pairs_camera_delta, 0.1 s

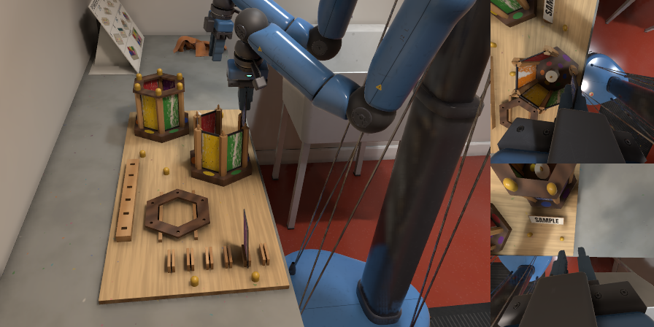R -93 -338 1344, -19 77 62, -37 -64 68, 23. L -2 -155 1120, -7 67 74, 99 -4 12, 6. Base. Camera 726, 4 -82 -58

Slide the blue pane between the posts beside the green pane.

R: position x=+0 y=+0 z=+0 | L: position x=-1 y=+30 z=+20 rotation rx=+0.0 ry=-0.2 rz=-0.2 grip=-6 | base forward=+0 left=+0 turn_left=+0.0
